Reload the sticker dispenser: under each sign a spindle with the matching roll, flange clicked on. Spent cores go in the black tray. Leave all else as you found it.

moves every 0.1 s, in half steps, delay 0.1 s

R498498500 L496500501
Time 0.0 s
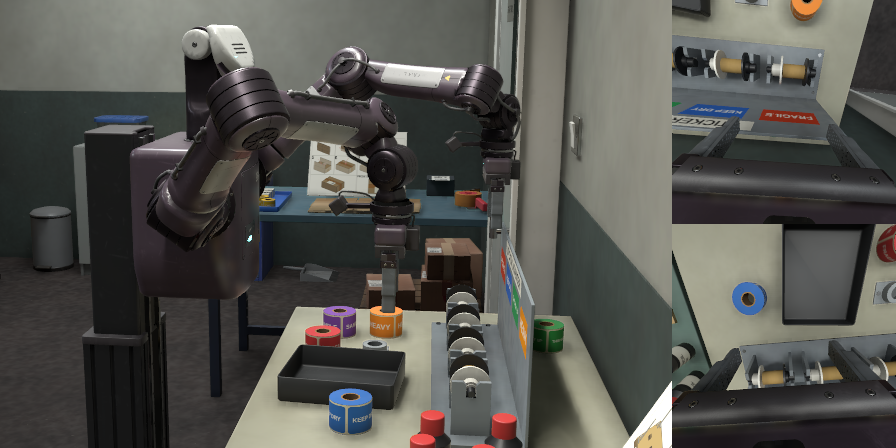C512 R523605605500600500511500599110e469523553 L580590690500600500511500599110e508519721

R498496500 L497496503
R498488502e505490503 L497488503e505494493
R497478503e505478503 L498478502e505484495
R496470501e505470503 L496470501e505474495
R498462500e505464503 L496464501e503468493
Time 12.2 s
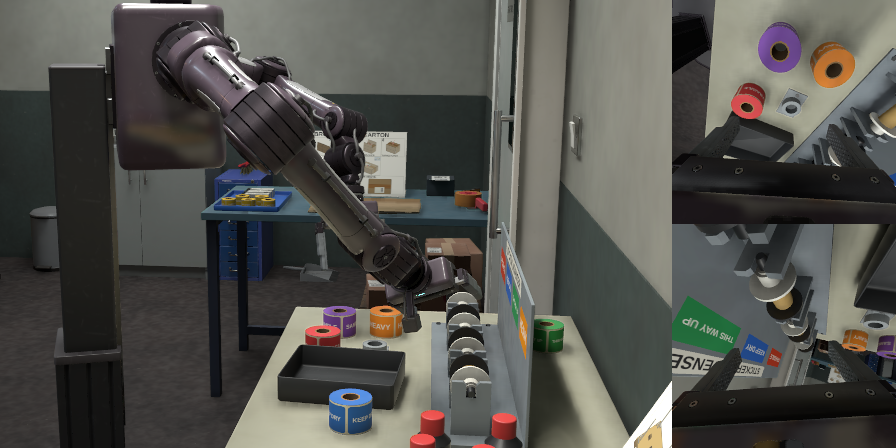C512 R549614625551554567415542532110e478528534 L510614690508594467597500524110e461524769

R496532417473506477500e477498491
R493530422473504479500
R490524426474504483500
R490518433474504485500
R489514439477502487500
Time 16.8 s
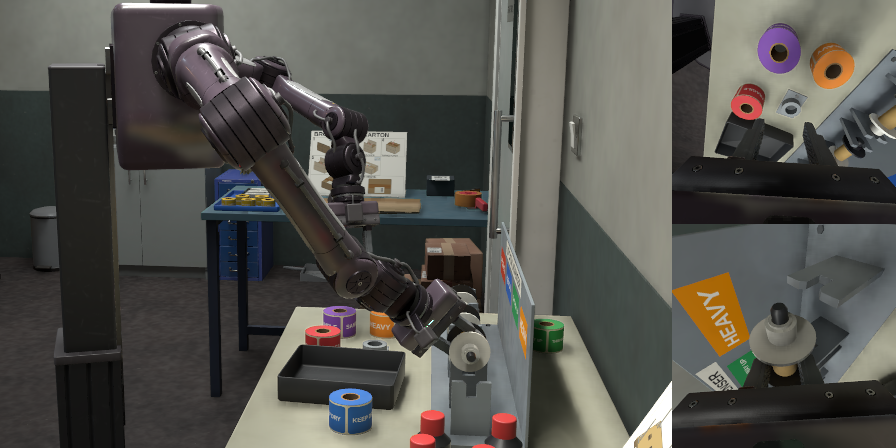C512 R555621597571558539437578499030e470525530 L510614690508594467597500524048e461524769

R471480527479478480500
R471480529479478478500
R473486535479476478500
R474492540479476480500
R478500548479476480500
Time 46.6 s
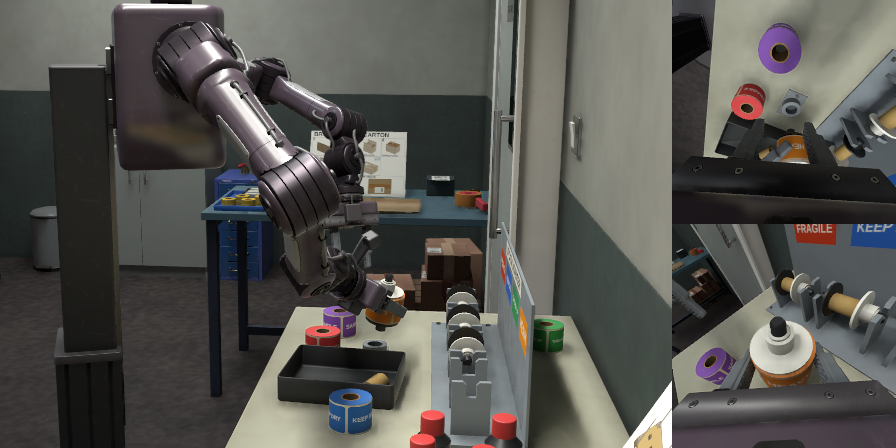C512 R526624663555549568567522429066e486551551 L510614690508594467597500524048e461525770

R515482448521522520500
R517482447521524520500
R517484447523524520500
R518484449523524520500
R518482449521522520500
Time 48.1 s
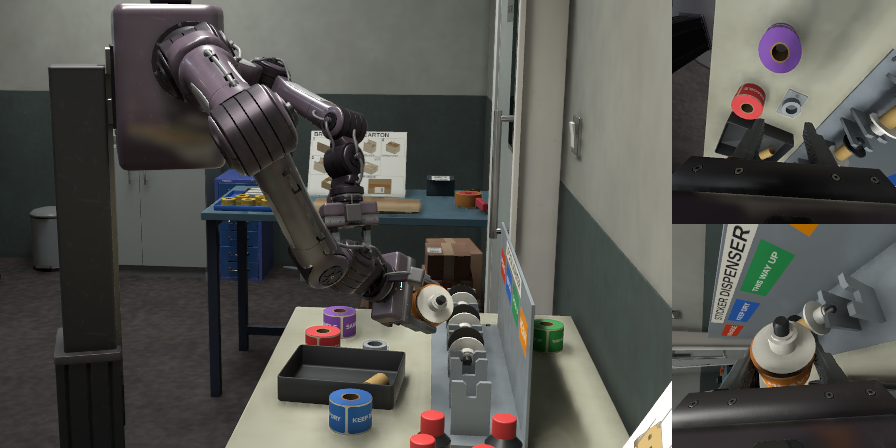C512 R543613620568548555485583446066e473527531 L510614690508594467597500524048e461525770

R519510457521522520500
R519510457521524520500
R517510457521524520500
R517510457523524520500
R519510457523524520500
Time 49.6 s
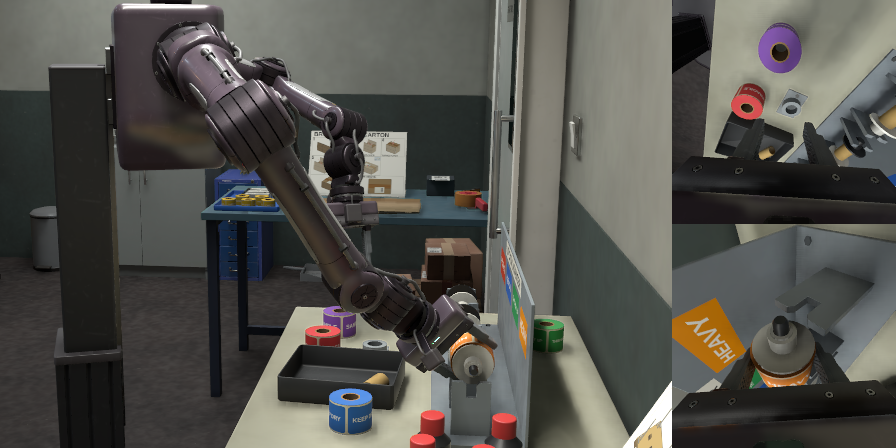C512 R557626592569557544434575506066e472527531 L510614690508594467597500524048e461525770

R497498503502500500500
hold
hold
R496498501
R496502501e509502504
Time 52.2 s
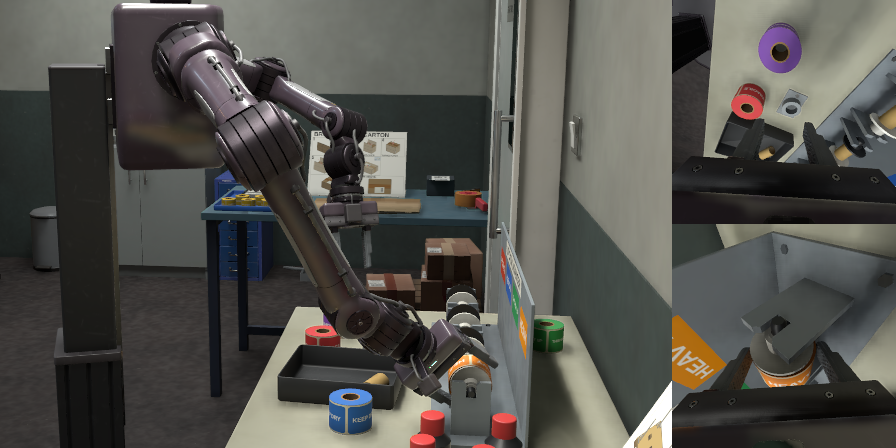C512 R556635592570557544434575507081e475533534 L510614690508594467597500524048e461525770

hold
hold
R491494498
R482486494
R470476484
R458468478
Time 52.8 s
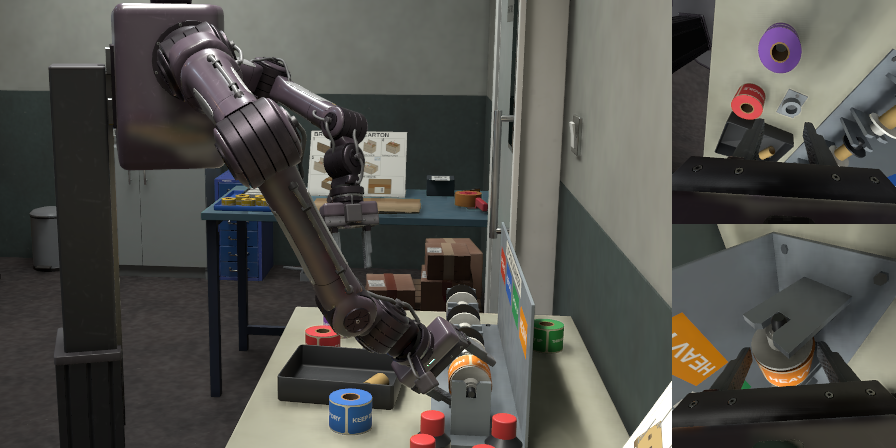C512 R554634592570557544434575507081e474531533 L510614690508594467597500524048e461525770

R453462482
R453460492500500500471
R467468517498502500500
R484480549
R499490578498502500500
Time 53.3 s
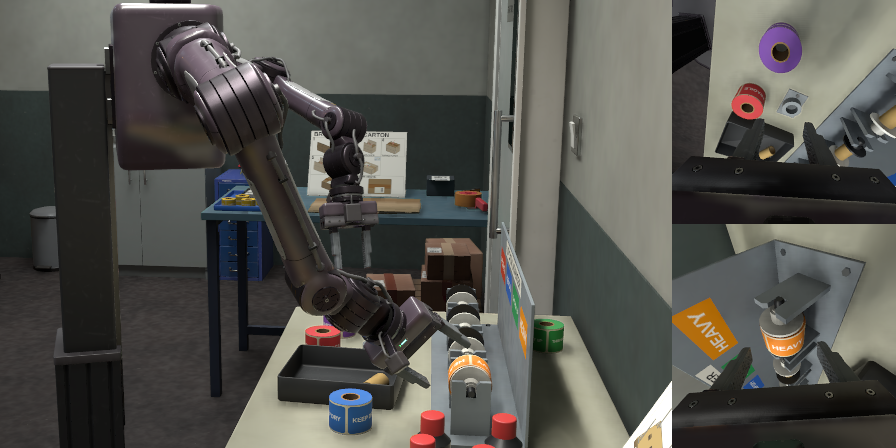C512 R544625589570557543434575507081e469521529 L510614690508594467597500524048e461525770

R509496596496504501500
R512500602496504501500
R513502597496504501500
R513506581
R514506563498502500500e529540529
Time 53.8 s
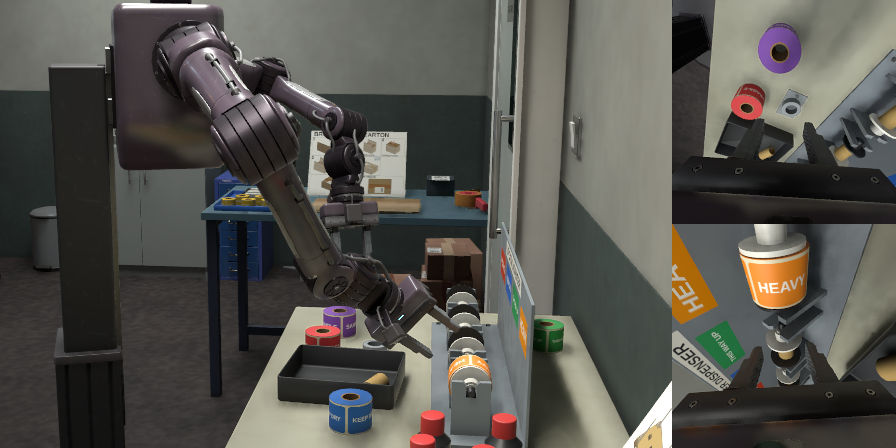C512 R546624614571559539434574507052e474533534 L510614690508594467597500524048e461525770

R510506537
R508504519
hold
R500500500
hold
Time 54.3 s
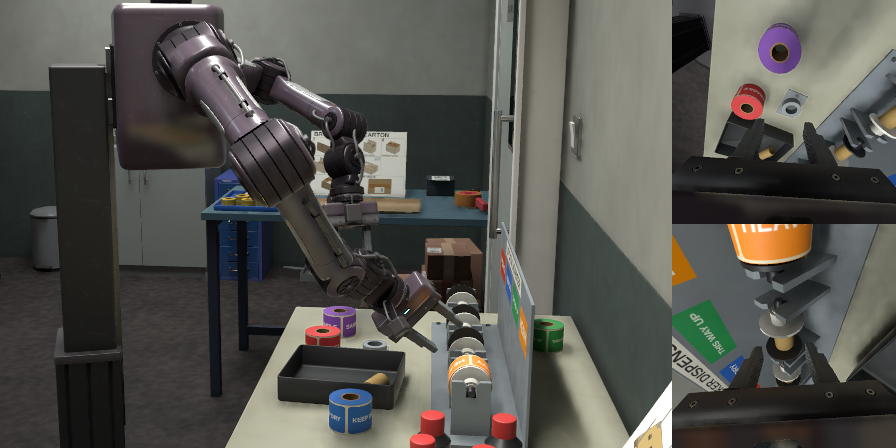C512 R549626623571560538434574507052e478539538 L510614690508594467597500524048e461525770

hold
R501502504
R508506507
R519514512
R528522516
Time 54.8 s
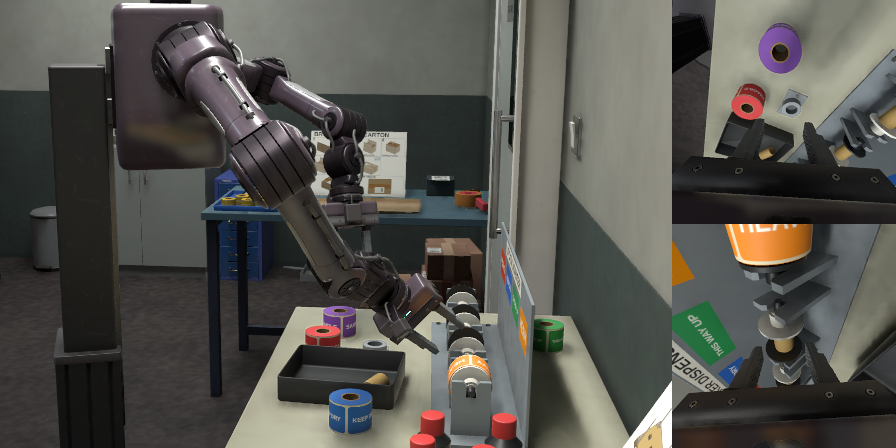C512 R550627624571560538434574507052e479540539 L510614690508594467597500524048e461525770

R533528519
R533528519
R526524517
R519516512500500500472
R511508506
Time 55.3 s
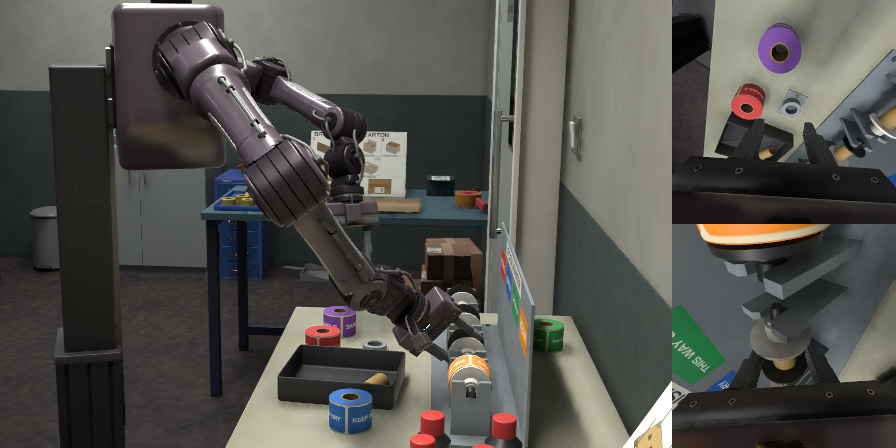C512 R559635629571560538434574507052e483547546 L510614690508594467597500524048e461525770

R505504503
hold
R498500500
hold
hold
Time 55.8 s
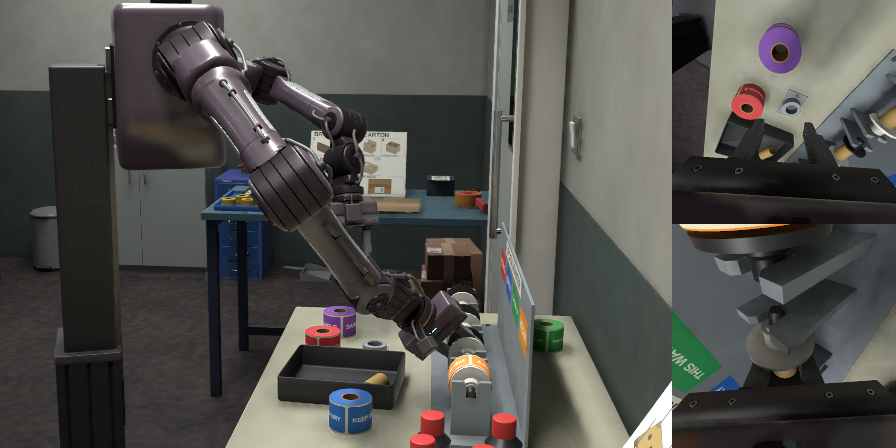C512 R561636630571560538433574507031e484549548 L510614690508594467597500524048e461525770

R498498500500500500493
hold
hold
R498492500500500500504
R498484500
R498472500
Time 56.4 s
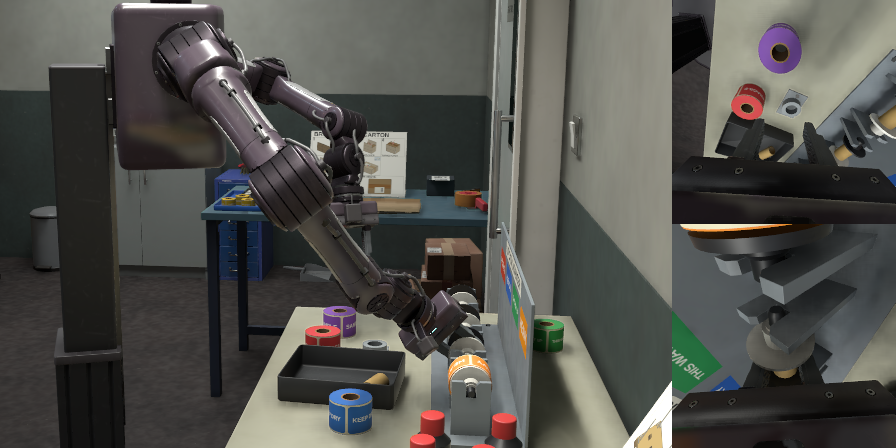C512 R561636630571560538433574507030e484549547 L510614690508594467597500524048e461525770

R498460500
R497450503500498498500
R495448503497496497500
R490458508492492491500
R485468514487486486500
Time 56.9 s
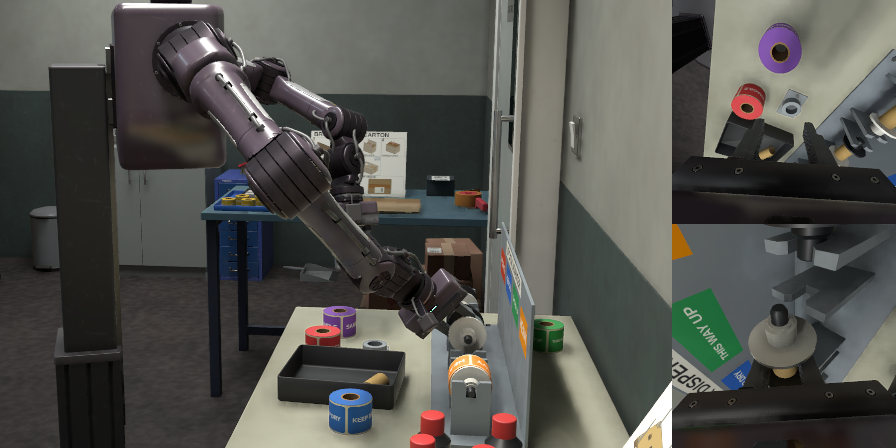C512 R560625630571559538434575505030e483543543 L510614690508594467597500524048e461525770

R479478515482482483500
R476484520482480481500
R474488522481478480500
R472490522479476478500e507502505
R472488520479476478500
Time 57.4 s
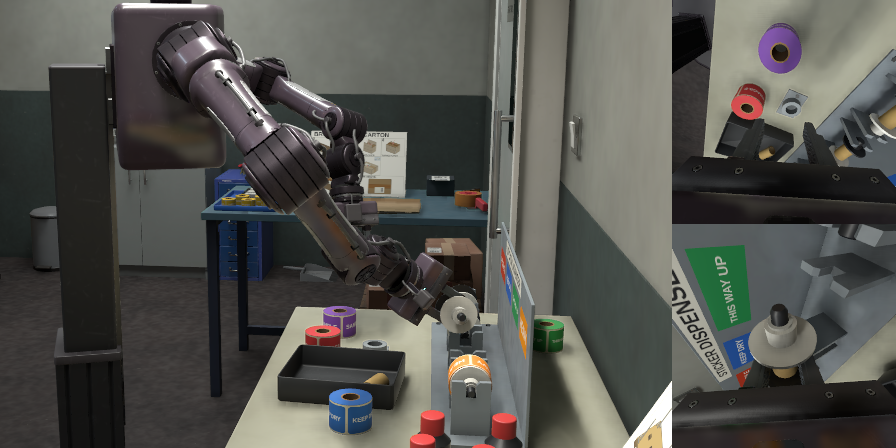C512 R555620634573554542448583482030e482542542 L510614690508594467597500524048e461525770

R474488520479476478500
R474490520477476478500
R472490522479478480500
R472490522479478480500
R474492522479476478500
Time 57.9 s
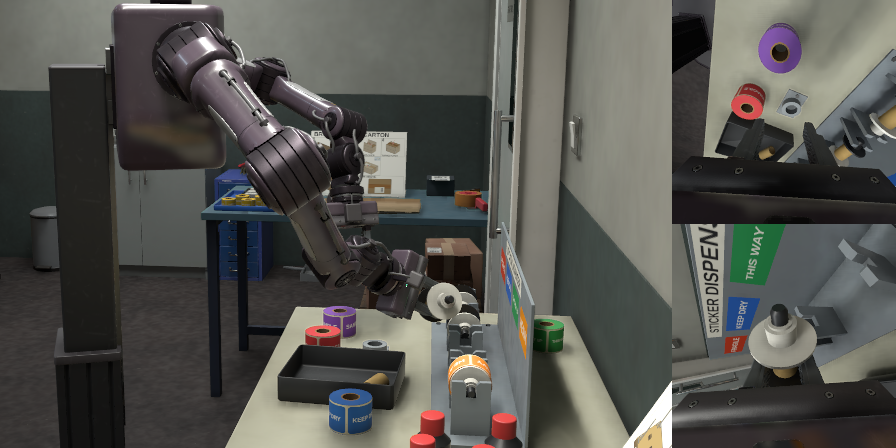C512 R548617640573548548472585456030e483543543 L510614690508594467597500524048e461525770

R474494524479476478500
R475500528479476478500
R476506532479476480500
R476510532479478480500
R476512532479478478500
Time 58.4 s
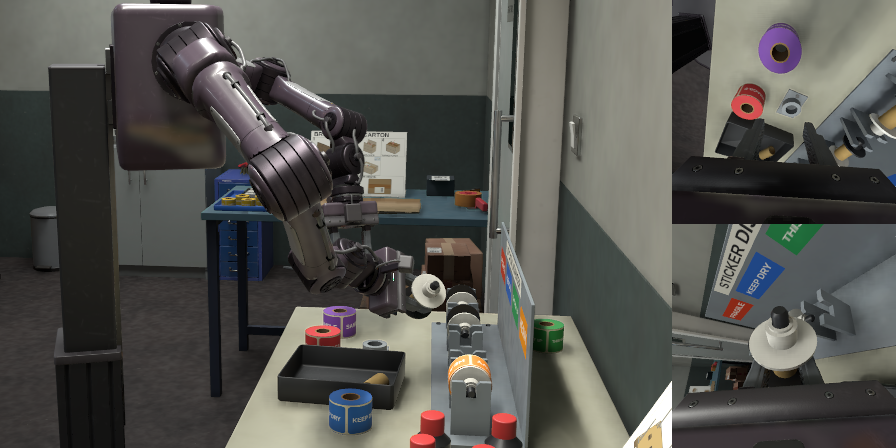C512 R542617647571544555502577436030e484545545 L510614690508594467597500524048e461525770

R476512532477476478500
R475512534477476480500
R476512532479478480500
R476512532479476478500e517510523
R477512534479476478500
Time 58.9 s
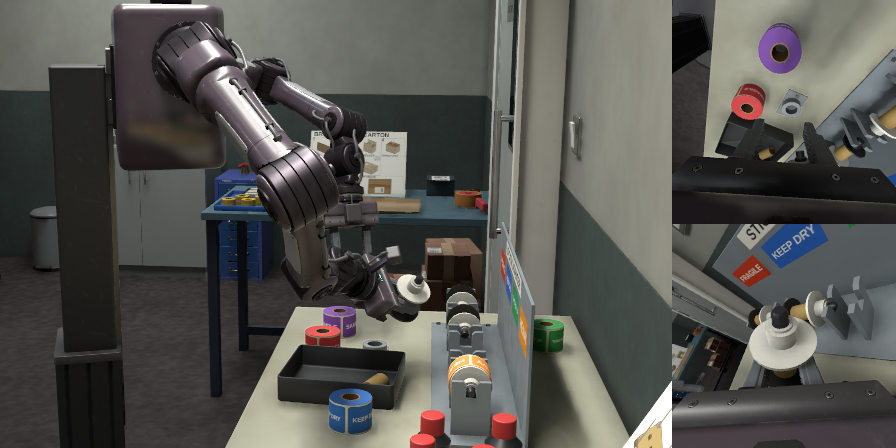C512 R535621656567542561531559425030e486550550 L510614690508594467597500524048e461525770

R478512531479478480500
R476512532479478480500
R476512532479476480500
R474514532477476480500
R476514532479476478500
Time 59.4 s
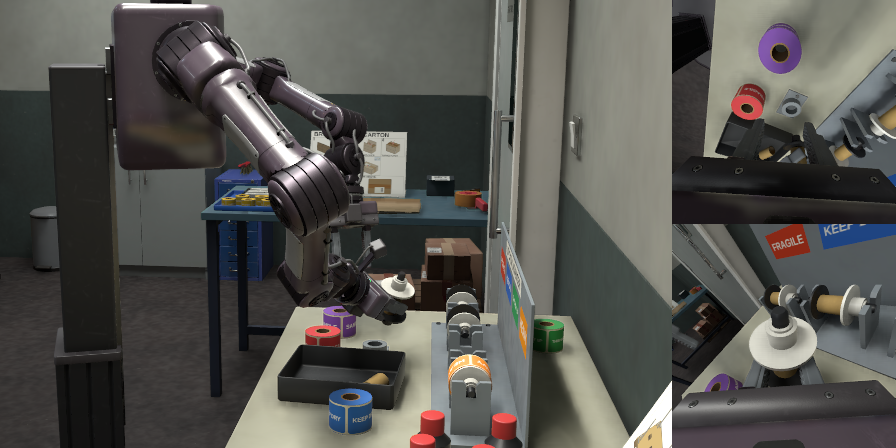C512 R530624665561542567558534426030e490552556 L510614690508594467597500524048e461525770

R476514532479476478500
R478514529479478480500
R479516527482480483500
R482520522485484487500
R487522515490490490500
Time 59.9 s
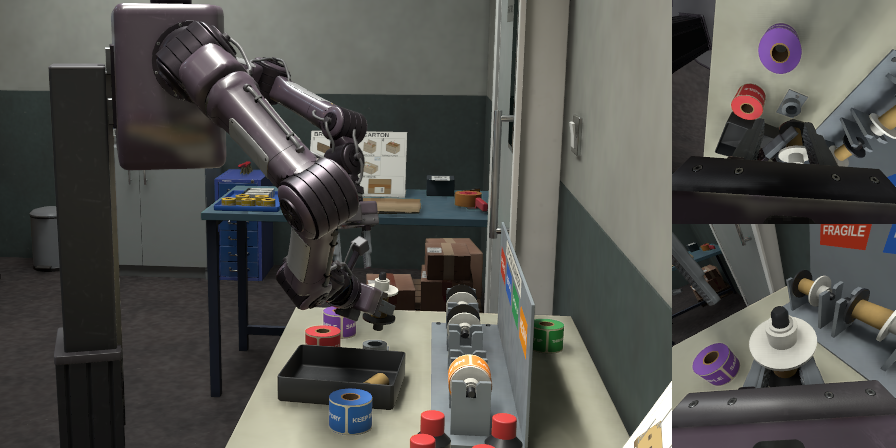C512 R524629673554544571577507437030e493555562 L510614690508594467597500524048e461525770

R493518506495494495500
R496512501
R498506498
hold
hold
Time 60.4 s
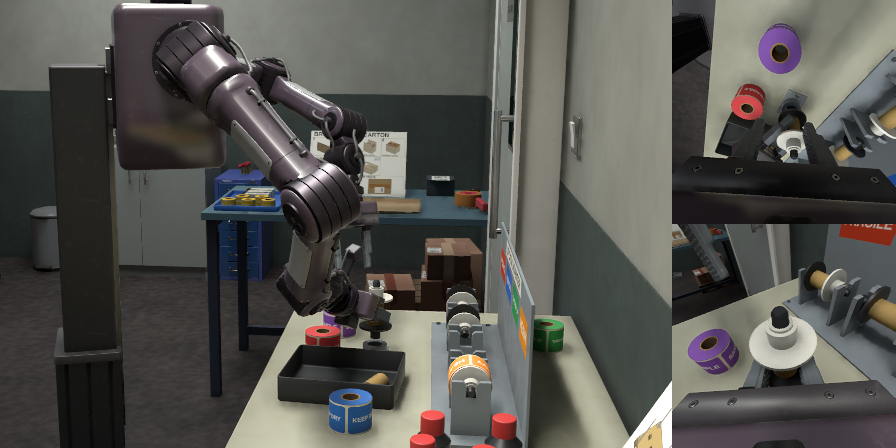C512 R522634676552546572581501441030e493557565 L510614691508594467597500524048e461525770

hold
hold
R498498500500500498500
R498500498
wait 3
R498502498 L504500489
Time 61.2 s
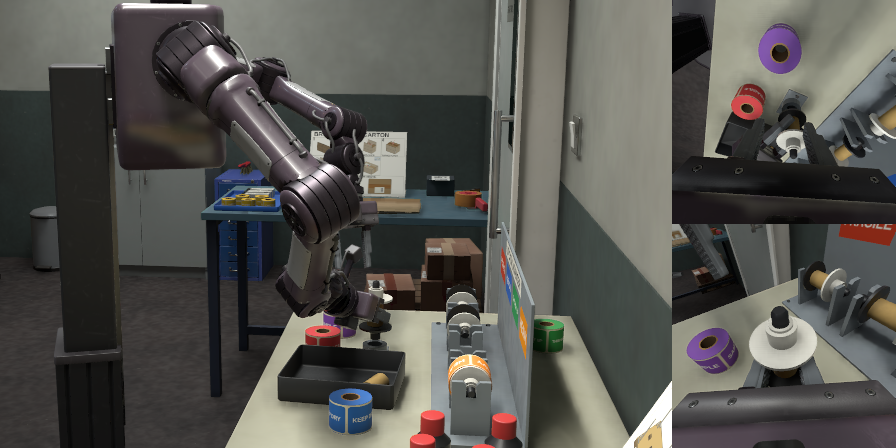C512 R522634675553545572581500441030e493557565 L510614691508594467597500524048e461525770

R498506498 L511502475
R498512498 L521504455
R498520498 L530508438
R498524498 L533518434
R498522498 L530528438500502500500
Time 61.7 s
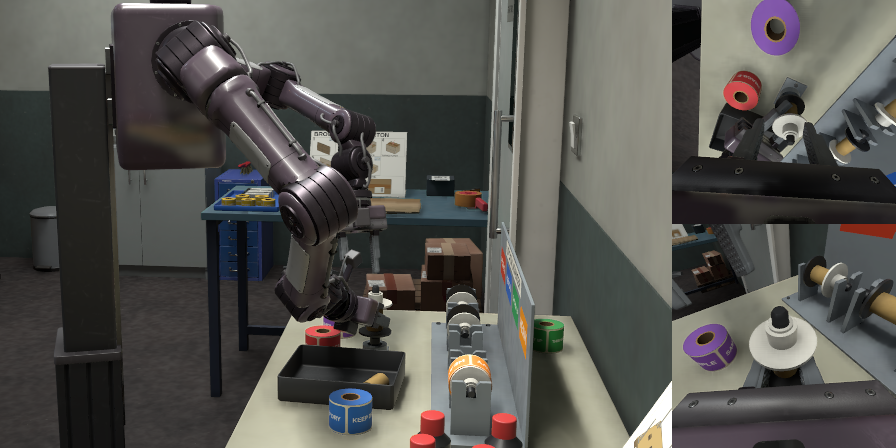C512 R522637675553546572581500441030e493559566 L515616682508594467597500524048e469527763

R498518498 L520538459
R498512500 L508544480500500500500e518518470
L499540494
R498500500498500500500 L498532500500500498460
L498522502500500500460
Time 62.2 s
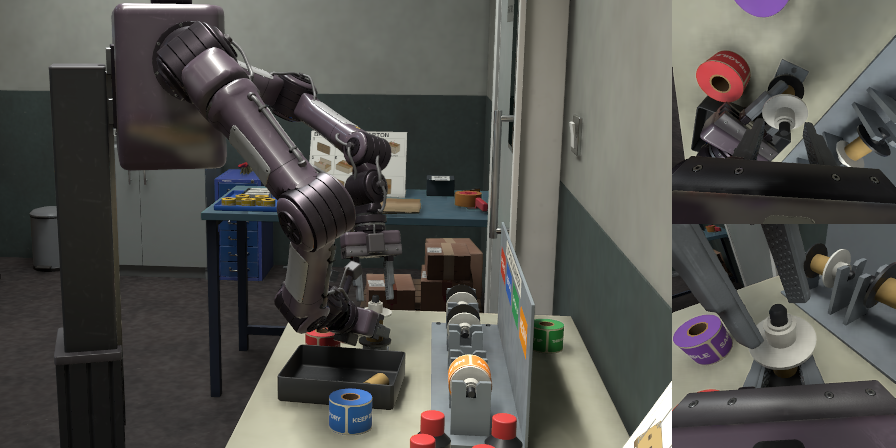C512 R522641675553545572581500441030e492561568 L520626672507594467597500523048e476533753

R498498500 L498512500500500500460
L498504500
L498500500500500500460
L498498500500500500471
hold
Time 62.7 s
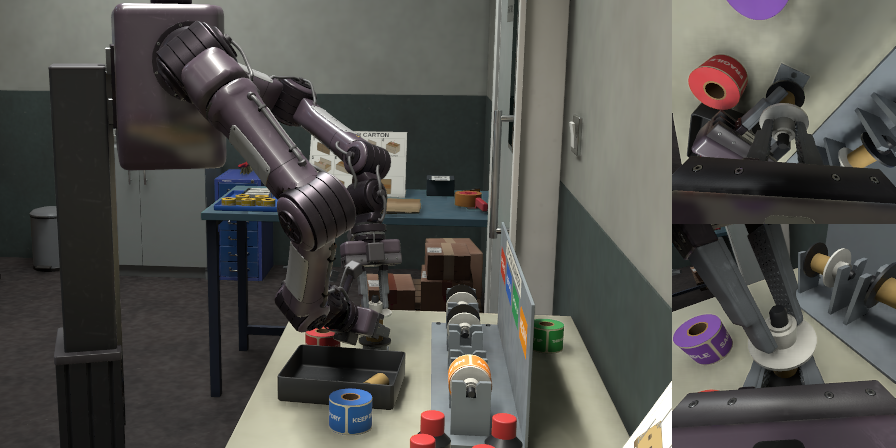C512 R522641675552546572581500441030e492561568 L520630672507594467597500523027e476535752

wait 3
R498500500
R498502500 L498496500
L498492500
R498502498 L498486500
R498504498e506498507 L498478498
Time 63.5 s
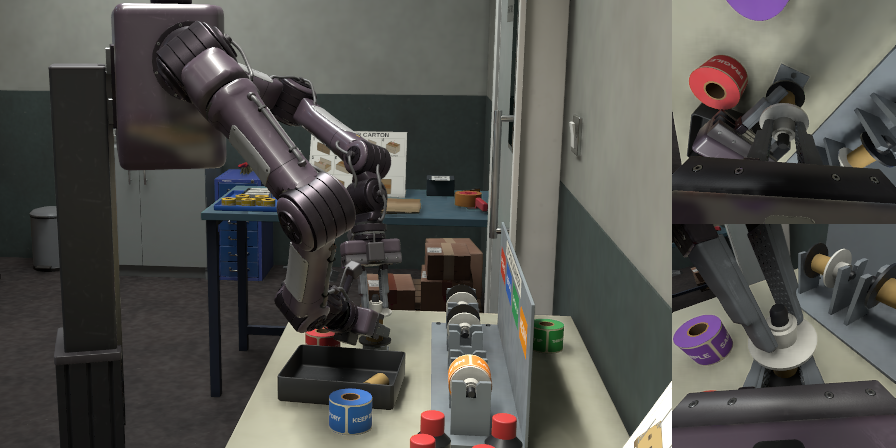C512 R522641676553546572581500441030e492561568 L520629672507594467597500523027e476535752

L498468498
R498502500 L496466501
L497464503
L495460507
L489458515
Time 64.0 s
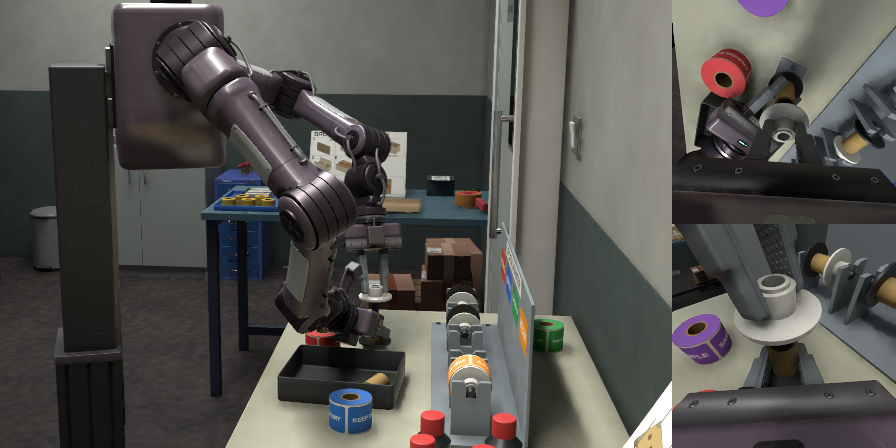C512 R522642675553546572581500441030e492560569 L520620672508594467597500523027e476531754

R496500499 L480466531
R496498499500500500507 L472478549
L462490570500498500500e452482553
L454498582e437482561
L457500577500500498500e438484552
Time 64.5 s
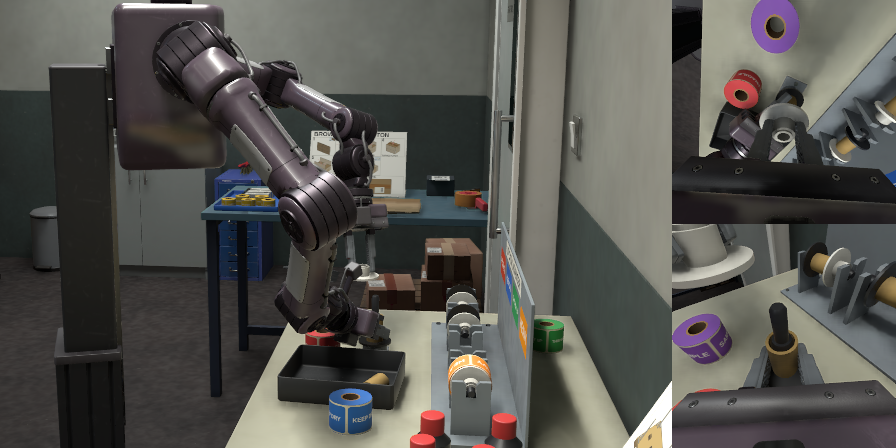C512 R522642675553546572581500441030e492560569 L513614685508594467597500524027e468526764

L463502563
R500498500 L474502542
L485502524
L494500510
hold
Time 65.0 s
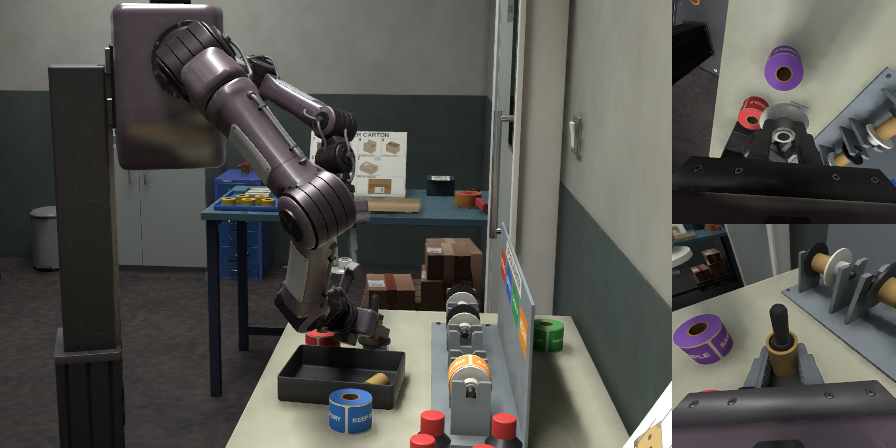C512 R522642675553546572581500441030e492560569 L505615698508594467597500523027e454524774

hold
hold
R498490498
R498480498
R498464498
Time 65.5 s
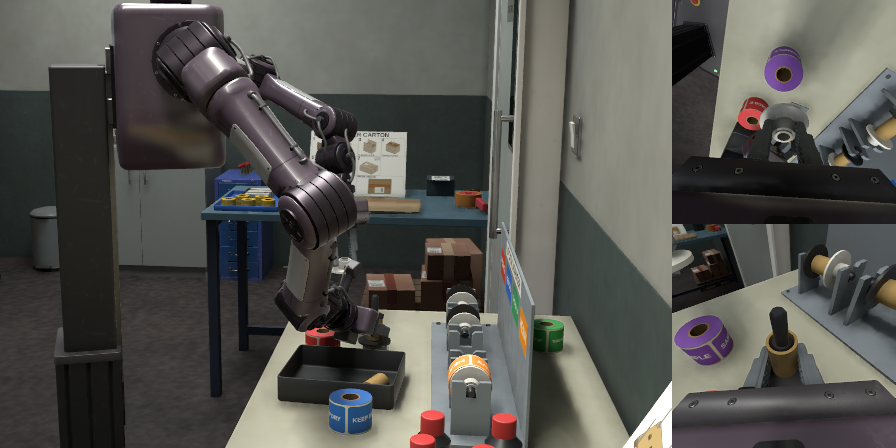C512 R522640675553546572581500441030e493560568 L505615698508594467597500523027e454524774

R498446500
R498432500
R498424498
R500424498498500500500
R499434494497500503500
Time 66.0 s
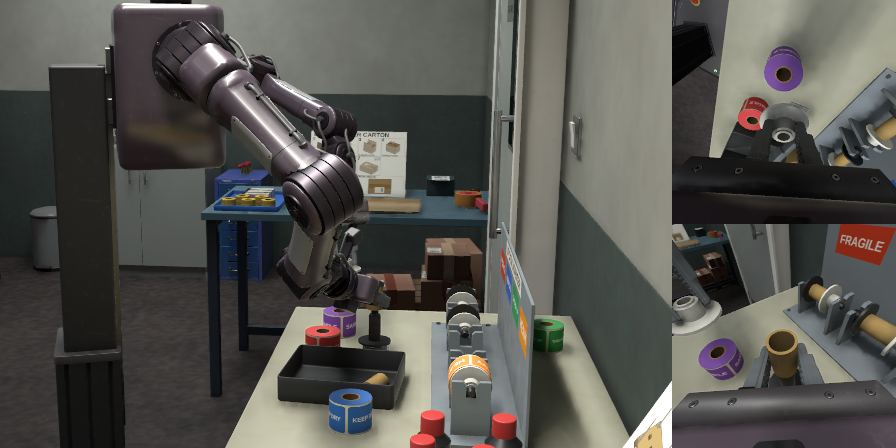C512 R522624675553546571581500441030e494553562 L506615698508594467597500523027e454524774

R497454486491498506500
R495476478484498510500e512458479
R496498470479496515500
R494514462473496518500
R495522458469496519500
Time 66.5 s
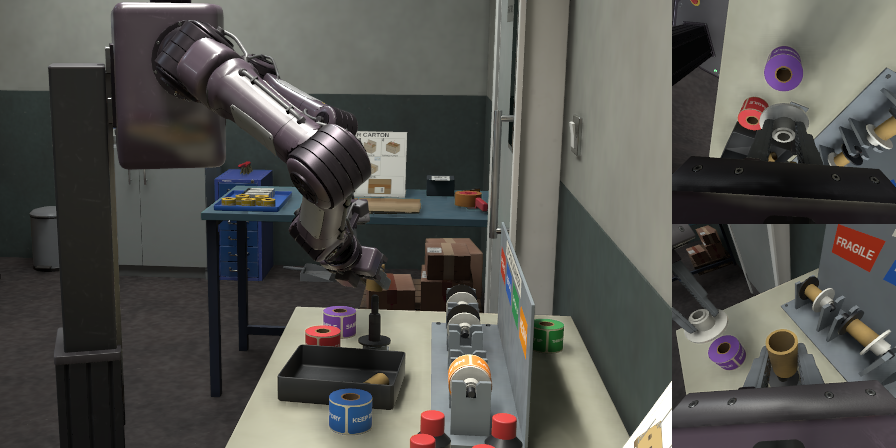C512 R521616670546561565582499443030e497543555 L506615698508594467597500523027e454523774

R493524457469496519500
R493524457469496519500
R493522457469494519500
R492522455468494521500
R492524455468496521500
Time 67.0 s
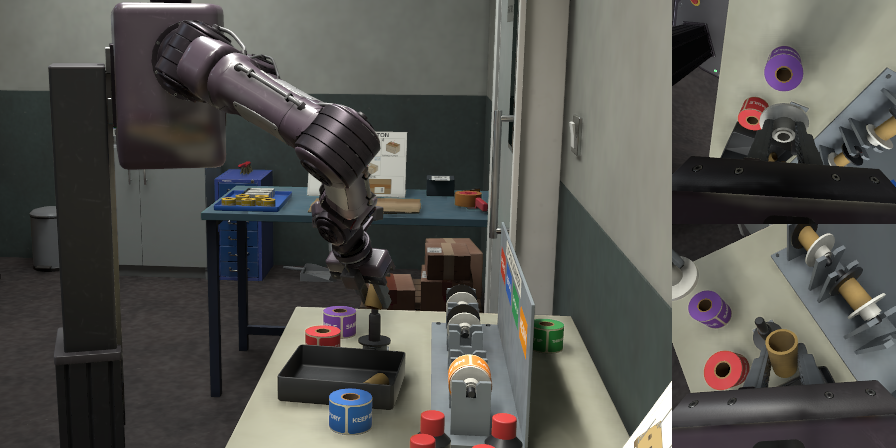C512 R520623658531583546585498447030e499536553 L505615698508594467597500523027e454523774

R492522455467496519500
R492522455469496519500
R492522455470496521500
R490520455468494521500
R490520455469494519500
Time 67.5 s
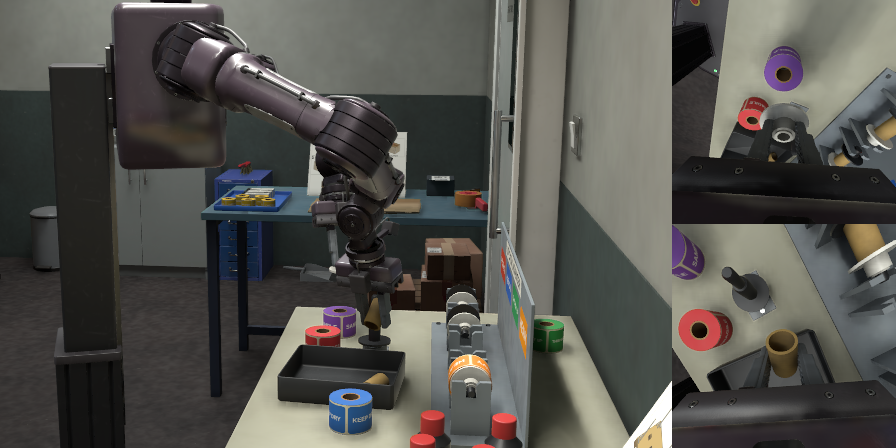C512 R519629645512597519587499451030e506534560 L506615698508594467597500523027e454523774

R493522459473496516500
R493528467477498515500
R493536477484498510500
R495546487491498504500
R496552493497498503500
